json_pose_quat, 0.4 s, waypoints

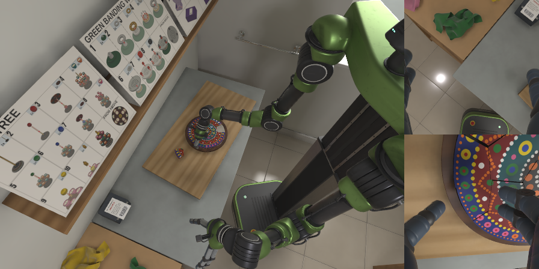R 474 -339 68, 0 -1 -100, -63 -77 1, 61, tips 0 -40 146, 12 39 147, -12 38 147. L 575 259 435, 57 4 -82, 7 -100 0, 126, tips 0 75 145, 12 -74 147, -12 -74 147. Base. Camera 579 374 1357, -8 -51 -86, -99 15 0
{"right": {"position": [0.474, -0.339, 0.068], "rotation": [0.003, 0.942, -0.337, -0.001], "gripper": 0.061, "thumb": [0.000, -0.040, 0.146], "index": [0.012, 0.039, 0.147], "middle": [-0.012, 0.038, 0.147]}, "left": {"position": [0.575, 0.259, 0.435], "rotation": [0.011, -0.954, -0.035, -0.299], "gripper": 0.126, "thumb": [0.000, 0.075, 0.145], "index": [0.012, -0.074, 0.147], "middle": [-0.012, -0.074, 0.147]}, "base": [0.000, 0.000, 0.000]}

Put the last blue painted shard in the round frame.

{"right": {"position": [0.607, -0.311, 0.061], "rotation": [0.001, 0.861, -0.508, -0.002], "gripper": 0.065, "thumb": [0.000, -0.042, 0.146], "index": [0.012, 0.041, 0.147], "middle": [-0.012, 0.040, 0.147]}, "left": {"position": [0.576, 0.259, 0.435], "rotation": [0.011, -0.954, -0.035, -0.298]}}
